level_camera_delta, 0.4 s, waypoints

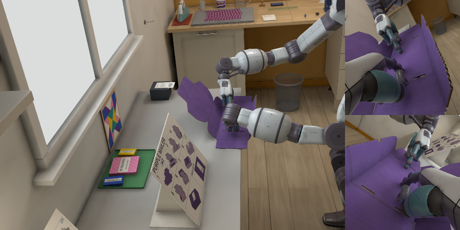R 184 1120 2027, -3 99 -14, -17 -14 -98, 0, tips 44 96 118, 45 137 149, 7 50 81. L 172 1118 1754, -1 99 14, 10 14 -98, 0, tips 45 -96 117, 42 -135 150, 7 -50 80. Base. Camera 1941, -6 48 87, 99 11 0

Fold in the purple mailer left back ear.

R497511505506501500500t500500500i495480506m500500500 L498481502494498500500t500500501i495502501m500500500 B500500500
